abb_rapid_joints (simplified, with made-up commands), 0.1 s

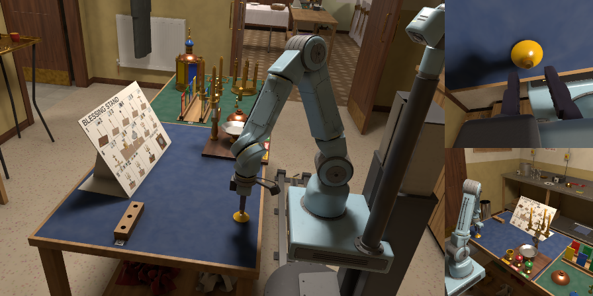R joints -1 19 41 131 -32 42 47, 350 205 66, 0 0 -100, 0 -100 0, 32. Torso joints 414. Base. Camera 331 1065 731, 9 -87 -48, -99 -14 6
MoveAbsJ [-1.0,19.1,40.7,131.2,-32.4,41.9,46.9], v10, fine, tool0;
g_MoveTo 31.6;
Set_torso [414.1];
Set_base [0.0,0.0,0.0];

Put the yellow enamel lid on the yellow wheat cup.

MoveAbsJ [-1.1,19.2,40.5,131.3,-32.5,41.5,47.1], v10, fine, tool0;
Set_base [0.0,0.2,0.0];
